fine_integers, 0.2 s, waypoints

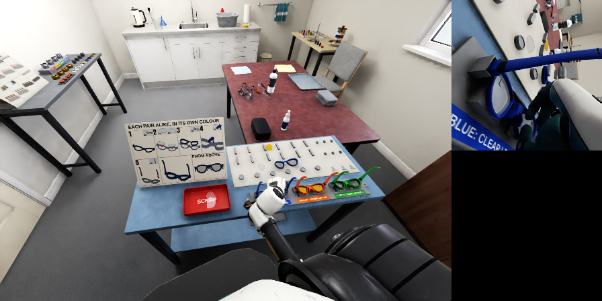R 318 -405 21, -16 -54 -83, 93 -35 5, 1, tips 17 35 106, 18 58 107, 6 44 74, -10 40 66, -22 39 59. Base. Head -23 47. Camera 61 -32 714, 63 -26 -73, -39 -92 0
31760,-40467,2147,22277,15162,-6448,50,1695,3528,10551,1850,5793,10664,621,4363,7408,-988,4002,6581,-2168,3920,5927,0,0,0,-4000,8218

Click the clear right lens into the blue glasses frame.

31725,-40484,2122,22286,15164,-6432,80,1795,3531,10702,1766,5886,10846,615,4365,7420,-990,4005,6591,-2148,3920,5935,0,6,0,-3998,8218
